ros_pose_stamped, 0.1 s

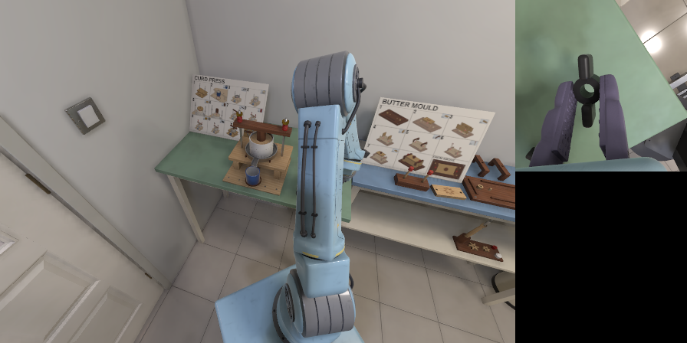R 367 -362 92, 19 -43 -88, -91 -41 1, 20. Base. Head -23 46. Camera 14 153 676, 64 -27 -72, -39 -92 0
pose: {position: {x: 0.3672, y: -0.3620, z: 0.0925}, orientation: {x: 0.814, y: -0.528, z: 0.202, w: 0.135}}
gripper: {position: 0.0204}
base: {forward: 0.0000, left: 0.0000, turn_left: 0.000}
head: {pan: -0.402, tilt: 0.801}

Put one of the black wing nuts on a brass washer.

pose: {position: {x: 0.3751, y: -0.3581, z: 0.1075}, orientation: {x: 0.828, y: -0.507, z: 0.205, w: 0.125}}
gripper: {position: 0.0000}
base: {forward: -0.0001, left: 0.0000, turn_left: 0.000}
